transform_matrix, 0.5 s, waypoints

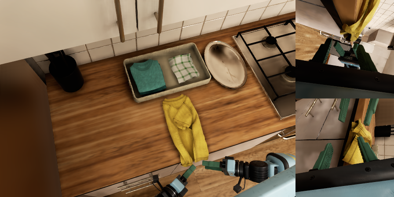R 434 5 901, 43 81 -40, 19 35 92, 56. L 433 84 906, 45 -86 -25, 12 -21 97, 56. Base. Camera 358 306 1944, 40 -13 -91, -29 -96 1
right matrix: -0.882 0.187 0.433 0.434 0.472 0.350 0.809 0.005 0.000 0.918 -0.397 0.901; gripper: 0.056
left matrix: 0.883 0.119 0.454 0.433 0.469 -0.215 -0.857 0.084 -0.005 0.969 -0.245 0.906; gripper: 0.056
base: 0.000 0.000 0.000

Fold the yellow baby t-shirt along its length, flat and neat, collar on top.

right matrix: -0.881 0.206 0.425 0.474 0.473 0.382 0.794 0.006 0.001 0.901 -0.434 0.903
left matrix: 0.883 0.118 0.454 0.469 0.470 -0.219 -0.855 0.082 -0.002 0.968 -0.249 0.908
